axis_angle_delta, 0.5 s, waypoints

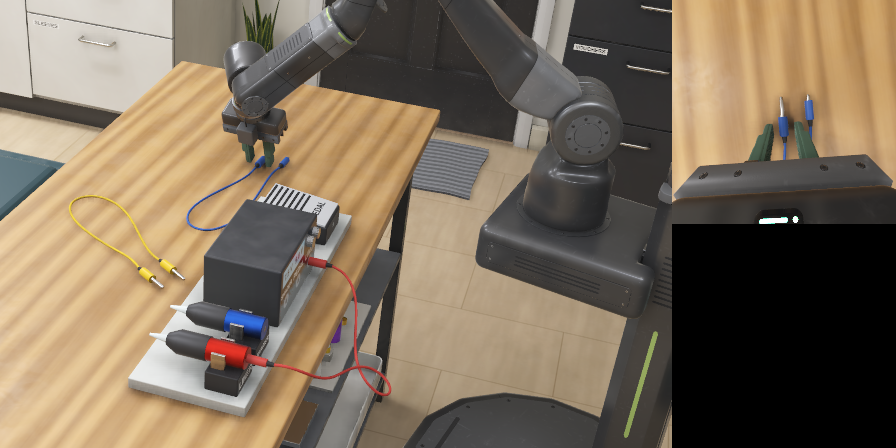R 625 110 21, 5 -34 -94, -99 -15 0, 29. Base. Camera -294 1635 962, 38 -77 -52, -87 -48 8

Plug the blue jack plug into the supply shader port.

position: 0.0 0.0 -0.4; gripper: 0.0
base: 0.0 0.0 0.0
